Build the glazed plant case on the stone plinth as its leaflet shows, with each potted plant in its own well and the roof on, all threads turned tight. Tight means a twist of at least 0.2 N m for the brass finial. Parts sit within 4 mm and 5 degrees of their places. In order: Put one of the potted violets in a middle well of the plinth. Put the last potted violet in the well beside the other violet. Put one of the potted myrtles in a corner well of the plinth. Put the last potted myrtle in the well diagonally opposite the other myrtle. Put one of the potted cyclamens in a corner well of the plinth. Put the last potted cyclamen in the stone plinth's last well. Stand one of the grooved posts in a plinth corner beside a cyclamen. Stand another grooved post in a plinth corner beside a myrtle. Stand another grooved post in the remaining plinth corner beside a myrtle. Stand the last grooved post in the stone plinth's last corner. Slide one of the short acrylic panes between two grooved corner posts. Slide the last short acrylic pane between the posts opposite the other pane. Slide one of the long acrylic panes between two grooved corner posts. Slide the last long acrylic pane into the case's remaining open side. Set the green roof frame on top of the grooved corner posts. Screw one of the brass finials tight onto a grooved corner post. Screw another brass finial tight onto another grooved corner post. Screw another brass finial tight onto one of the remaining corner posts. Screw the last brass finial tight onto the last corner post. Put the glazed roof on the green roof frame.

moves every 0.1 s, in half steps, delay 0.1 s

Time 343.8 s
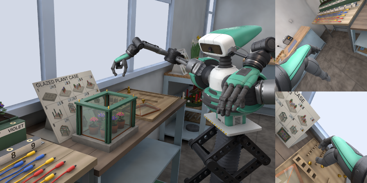C515 R470573635500600502401499516033t515523625i524571625m507571625r490540566l479539559e557546685 L574555443500600500581500559096t515512623i521394624m504394625r487393622l472396602e671541469

R513546605500506500500
R513546605
R513546605500504500500
R513546605500504500500
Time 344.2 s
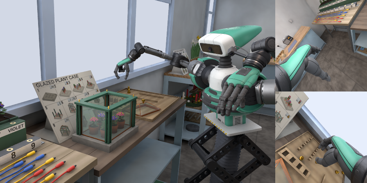C515 R473582656500600502402499519034t515522625i524571625m507571625r490540566l479539560e567554693 L574555443500600500581500559096t515512623i521394624m504394625r487393622l472396602e671541469

R513546605500506500500
R513546605500506500500
R513546605500506500500
R515546604
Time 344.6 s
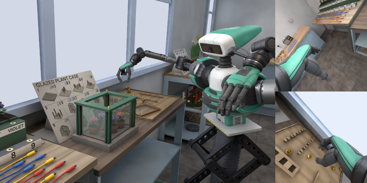C515 R475591677500600501403500523034t515522625i524571625m507571625r490540566l479539560e578560698 L574555443500600500581500559096t515512623i521394624m504394625r487393622l472396602e671541469

R515544604500504500500
R513544605500504500500e531518504
R513546605500506500500e523516503
R513548603500506500500e517514501
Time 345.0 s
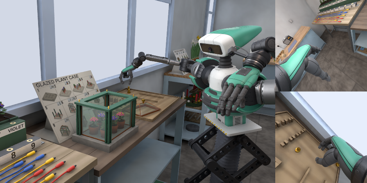C515 R478601698500600501403500525034t515522625i524571625m507571625r490540566l479539560e586563700 L574555443500600500581500559096t515512623i521394624m504394625r487393622l472396602e671541469

R513544605500506500500e513508501
R513544603500504500500
R514542597500504500500
R510538586500504500500
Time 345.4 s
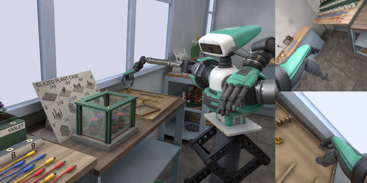C515 R481610719501600501404501528034t515522625i524571625m507571625r490540566l479539560e588565700 L574555443500600500581500559096t515512623i521394624m504394625r487393622l472396602e671541469

R507530566
R505520545502502501500
R503508523
hold
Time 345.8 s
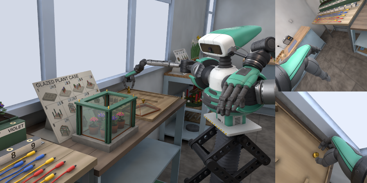C515 R482615731501600501405501530034t515522625i524571625m507571625r490540566l479539560e586565700 L574555443500600500581500559096t515512623i521394624m504394625r487393622l472396602e671541469

hold
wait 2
R500512500
R501526503
R501538503
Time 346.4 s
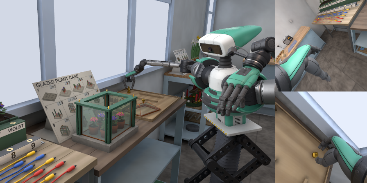C515 R482616732500600501405500530034t515522625i524571625m507571625r490540566l479539560e586565700 L574555443500600500581500559096t515512623i521394624m504394625r487393622l472396602e671541469

R501540503
R500536500
R500526500
R500512500
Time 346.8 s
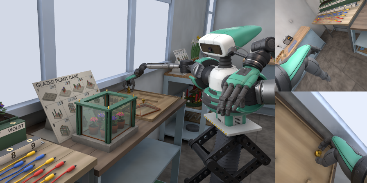C515 R482624732501600501405500530034t515522625i524571625m507571625r490540566l479539560e585565700 L574555443500600500581500559096t515512623i521394624m504394625r487393622l472396602e671541469

R500504500
hold
hold
hold
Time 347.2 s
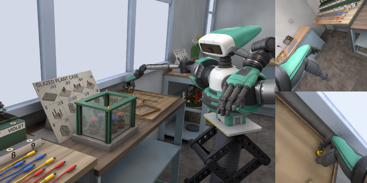C515 R482625732501600501405500530034t515522625i524571625m507571625r490540566l479539560e585565700 L574555443500600500581500559096t515512623i521394624m504394625r487393622l472396602e671541469

Rt500506500i500495500m500495501
Ri500490500m500490501
Rt500506500i500495500m500495500
Rt500505500i500495500m500494500
Rt500501499i500499499m500498499
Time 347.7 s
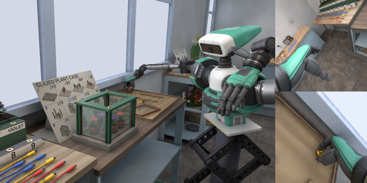C515 R482625732501600501405500530022t515527625i524564626m507564626r490540566l479539560e585565700 L574555443500600500581500559096t515512623i521394624m504394625r487393622l472396602e671541469

Rt500508498i499495499m499495499r500500499l500500499
Rt501515496i499493498m499494497r500500497l500500497
Rt501516495i499492498m500494497l501500497
Rt501512496i499494498m500496498r500500497
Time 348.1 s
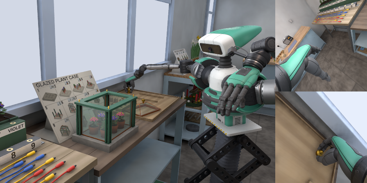C515 R482625732501600501405500530017t515530624i524563625m506561625r490540564l479539558e585565700 L574555443500600500581500559096t515512623i521394624m504394625r487393622l472396602e671541469

Rt501511497r500500497l501501498
Ri498493498l500500498
Rr500500497l500500498
Rl500500498
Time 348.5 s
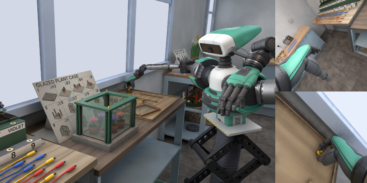C515 R482625732501600501405500530017t515530624i524563625m506561625r490540561l479540555e585565700 L574555443500600500581500559096t515512623i521394624m504394625r487393622l472396602e671541469

R500496500r500501497l500501498
R500478500
R500456500
R500432500r500501498l500501498
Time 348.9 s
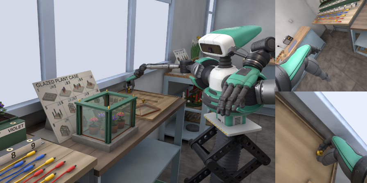C515 R482623732501600501405500530017t515530624i523563625m506561625r490541558l479540553e585565700 L574555443500600500581500559096t515512623i521394624m504394625r487393622l472396602e671541469

R500416500
R500406500t502513496i499492497m500495498r499501499
R501404498t502515496i499491497m500494498r499502499
R500408494t502516495i499490497m500493497
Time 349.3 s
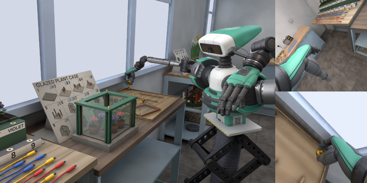C515 R482606732500600501405500530017t515530624i524563625m506561625r490542556l478541551e586564700 L574555443500600500581500559096t515512623i521394624m504394625r487393622l472396602e671541469

R501414483500498500500
R501430461500492500500t502516495
R504448439500486500500
R505460415500480500500e510510502 Le502500501
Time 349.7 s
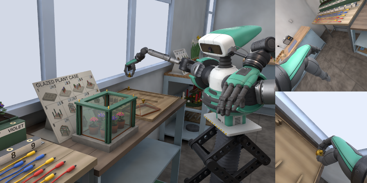C515 R482591727500600501404500527017t515530624i524563625m506561625r490543556l478541551e585562700 L574555443500600500581500559096t515512623i521394624m504394625r487393622l472396602e671541469

R507464399498476499500e510512502
R508466388498476499500
R508470388499476497500
R506468388498476499500
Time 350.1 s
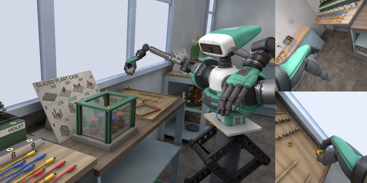C515 R484584707500600501401500512017t515530624i524563625m506561625r490543556l478541551e588564700 L574555443500600500581500559096t515512623i521394624m504394625r487393622l472396602e671541469

R508468388498474499500
R508466388498474499500
R508466388498474499500
R506466388498474499500
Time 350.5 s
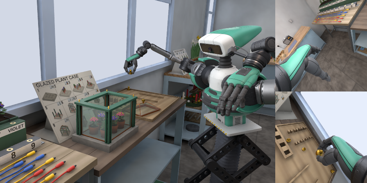C515 R485577685500600501400500495017t515530624i524563625m506561625r490543556l478541551e587563700 L574555443500600500581500559096t515512623i521394624m504394625r487393622l472396602e671541469

R508466388500476500500
R508466388500476500500
R508466388498476499500
R507468390498476499500
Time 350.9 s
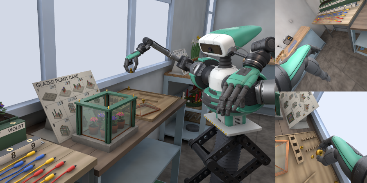C515 R487570662499600501402500478017t515530624i524563625m506561625r490543556l478541551e581560699 L574555443500600500581500559096t515512623i521394624m504394625r487393622l472396602e671541469

R507466390498474499500e460470481
R507466390500474500500e459464479
R509464389500476500500e455462477
R509468389500476500500e453462472
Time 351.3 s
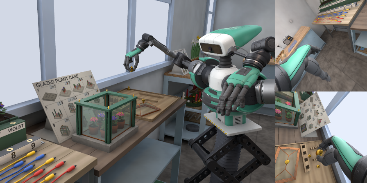C515 R488564640500600501408500461017t515530624i524563625m506561625r490543556l478541551e573554696 L574555443500600500581500559096t515512623i521394624m504394625r487393622l472396602e671541469

R508466388498476499500e451458467
R507466390498476499500e453456463
R507466390498476499500
R507466390500476500500
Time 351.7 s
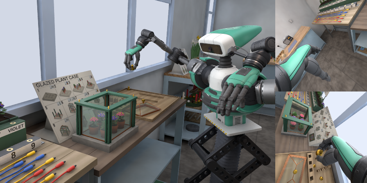C515 R490558618500600501415501447017t515530624i524563625m506561625r490543556l478541551e563545689 L574555443500600500581500559096t515512623i521394624m504394625r487393622l472396602e671541469

R507466390499476502500
R509466391499474502500
R509466391498474499500e456462438
R509464391498476499500e459462433
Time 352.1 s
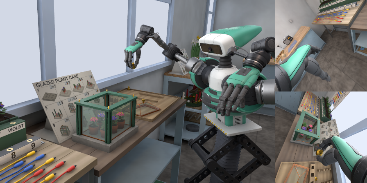C515 R491551596500600501426501432017t515530624i524563625m506561625r490543556l478541551e553538679 L574555443500600500581500559096t515512623i521394624m504394625r487393622l472396602e671541469

R507466390499476502500e461464427
R508466388499476502500e463466422
R507468390500476500500i498489496m500494498e467468417
R507468395498478499500e471474414
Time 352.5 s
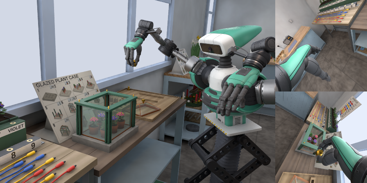C515 R492544573500600501439501421017t515530624i524563625m506561625r490543556l478541551e545530664 L574555443500600500581500559096t515512623i521394624m504394625r487393622l472396602e671541469

R508474404497478501500e474482418
R507488421497482501500e481490436
R504508443499488502500
R502536468500492500500
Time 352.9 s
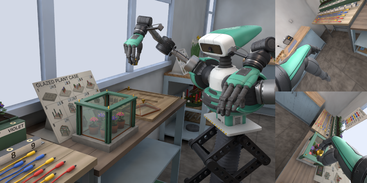C515 R494541555500600501450501413017t515530624i524562625m507561625r490543556l478541551e539526647 L574555443500600500581500559096t515512623i521394624m504394625r487393622l472396602e671541469

R502556486
R500570496
R500574500e494526524
R500578500e495524522
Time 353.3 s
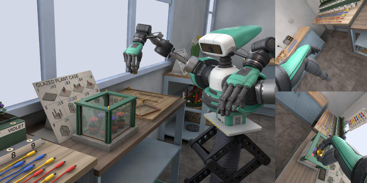C515 R494552552500600501453501412017t515530624i524562625m507561625r490543556l478541551e537529647 L574555443500600500581500559096t515512623i521394624m504394625r487393622l472396602e671541469

R500574500
R500560500
R502544501
R502524501
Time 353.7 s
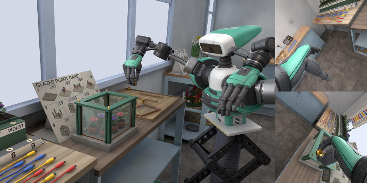C515 R494566552500600501453501412017t515530624i524562625m507561625r490543556l478541551e536534650 L574555443500600500581500559096t515512623i521394624m504394625r487393622l472396602e671541469

hold
hold
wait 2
R499502502t503516495
R499506502
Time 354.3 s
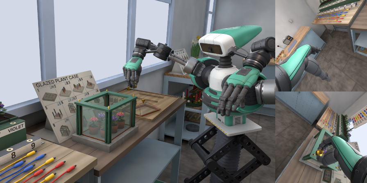C515 R494568552500600501453501412017t515530624i524562625m507561625r490543556l478541551e536536651 L574555443500600500581500559096t515512623i521394624m504394625r487393622l472396602e671541469

R500510500
R500512500
R500512500
R500510500
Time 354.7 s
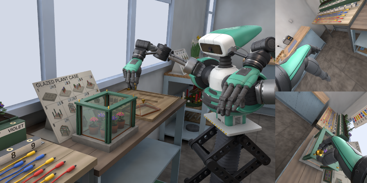C515 R494570552500600501452501412017t515530624i524562625m507561625r490543556l478541551e535537651 L574555443500600500581500559096t515512623i521394624m504394625r487393622l472396602e671541469

R500510500
R500512500
R500512500
R500512500
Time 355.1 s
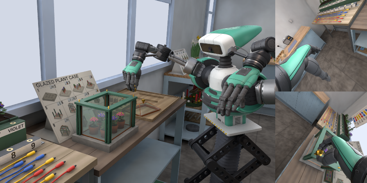C515 R494573552500600501453501412017t515530624i524562625m507561625r490543556l478541551e535538652 L574555443500600500581500559096t515512623i521394624m504394625r487393622l472396602e671541469

R500510500
R500512500
R502510501
R502512501e502500505
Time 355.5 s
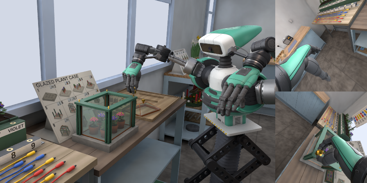C515 R494575552500600501453501412017t515530624i524562625m507561625r490543556l478541551e535539652 L574555443500600500581500559096t515512623i521394624m504394625r487393622l472396602e671541469

R500510500e501500503
R500512500e501500503
R500512500
R500510500
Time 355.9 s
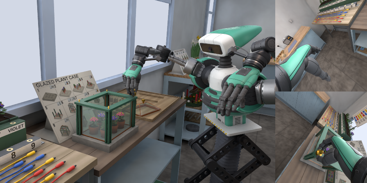C515 R494578552500600501453501412017t515530624i524562625m507561625r490543556l478541551e535539652 L574555443500600500581500559096t515512623i521394624m504394625r487393622l472396602e671541469

R500510500
hold
R500498500
R499498502
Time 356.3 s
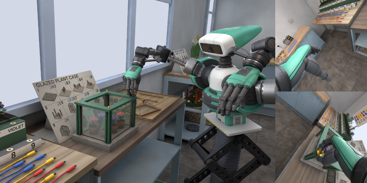C515 R494579552500600500453500412017t515530624i524562625m507560625r490543556l478541551e535539653 L574555443500600500581500559096t515512623i521394624m504394625r487393622l472396602e671541469

hold
hold
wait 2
R502500501500520500500
R502498501500542500500
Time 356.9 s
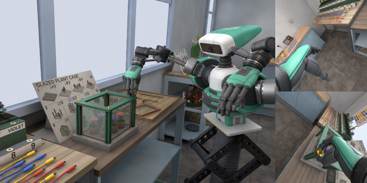C515 R494579552500600501453501412017t515530624i524562625m507561625r490543556l478541551e535539653 L574555443500600500581500559096t515512623i521394624m504394625r487393622l472396602e671541469

R503498499500572500500t502517495i498489496
R503498499500594500500e512444466
R503498499500608500500t503517495
R503498499501612503500
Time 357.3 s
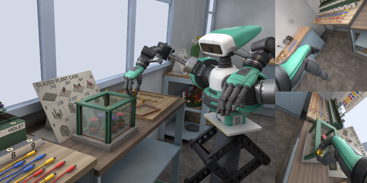C515 R494579552501600500420501441017t515530624i524562625m507561625r490543556l478541551e536533650 L574555443500600500581500559096t515512623i521394624m504394625r487393622l472396602e671541469

R501498498502612501500e506454407
R501498498502612501500
R500498500502612501500
R500498500502612501500e507494390
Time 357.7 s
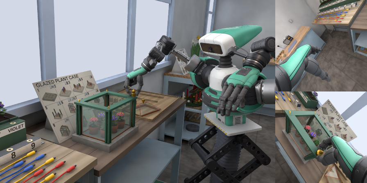C515 R494579552501600500401501513017t515530624i524562625m507561625r490543556l478541551e538524634 L574555443500600500581500559096t515512623i521394624m504394625r487393622l472396602e671540469

R500498500500612500500
R503498499501604498500
R503498499501568498500
R503498499503530499500
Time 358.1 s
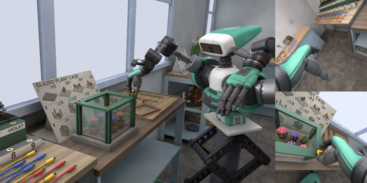C515 R494579552500600500437500577017t515530624i524562625m507561625r490543556l478541551e538525614 L574555443500600500581500559096t515512623i521394624m504394625r487393622l472396602e671541469

hold
hold
hold
hold
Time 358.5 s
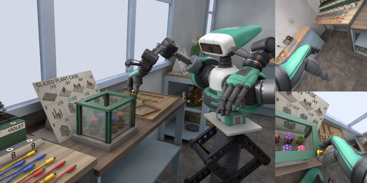C515 R495579552500600501447499585017t515530624i524562625m507561625r490543556l478541551e538526610 L574555443500600500581500559096t515512623i521394624m504394625r487393622l472396602e671541469

R500498500498498499500t502509498i499495498m500497499
R500498500498494499500t500499500i500499500m500499500
R499496502500480500500i500501500m500501500e503488519
R500496500500464500500t500499500i500502500m500502500
R500496500500432500500t500499500i500502500m500503500
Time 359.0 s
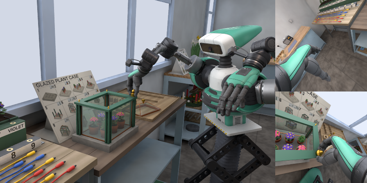C515 R494579552501600500443500582020t515527624i524563625m507561625r490543556l478541551e538525611 L574555443500600500581500559096t515512623i521394624m504394625r487393622l472396602e671541469

R500494500500402500500t500498500i500502500m500503500e497482590
R501496503500384500500t500495500i500505500m500508500r500498504l500499503
R501498503500380500500t500496500r500499504e496506613
R501500503498380499500t500498500m500504500r500498507l501498506
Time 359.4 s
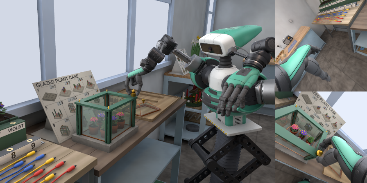C515 R494578552501600501406500535027t515525624i524567625m507566625r490542557l478541552e538523626 L574555443500600500581500559096t515512623i521394624m504394625r487393622l472396602e671541469

R500500500498380499500i499501500e495540606
R500500500498380499500r500501503l500500503
R500500500498380499500r500500502l500500502
R499500502498384499500r500500502e487564547
